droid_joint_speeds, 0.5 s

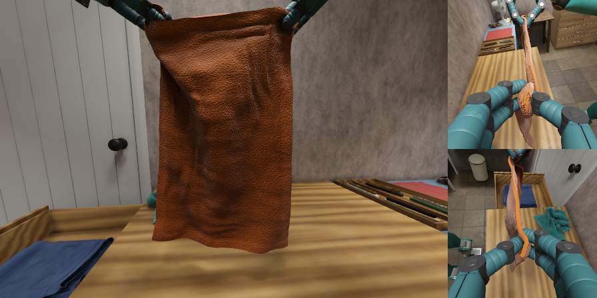R joints 82 56 -22 95 110 -92 60, 457 -101 1261, 13 70 -70, 98 0 18, 0, tips 0 -7 145, 12 5 147, -12 6 148. L joints 73 56 -16 97 115 -83 55, 457 100 1258, 10 -84 -53, -98 0 -18, 0, tips 0 9 145, 12 -2 147, -12 -1 147. Torso joints 485. Base. Head 0 9. Camera 201 0 1101, 99 0 -15, 0 -100 0

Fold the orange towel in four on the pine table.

[0.00, 0.00, 0.00, -0.01, 0.00, 0.00, 0.00, 1.00, 0.000, 0.000, 0.000, 0.000, 0.000, 0.000, 0.000, 0.000, 0.000, 0.00, 0.00, 0.00, -0.01, 0.00, 0.00, 0.00, 1.00, 0.000, 0.000, 0.000, 0.000, 0.000, 0.000, 0.000, 0.000, 0.000, 0.000, -0.014, -0.142, 0.071, 0.00, 0.00]
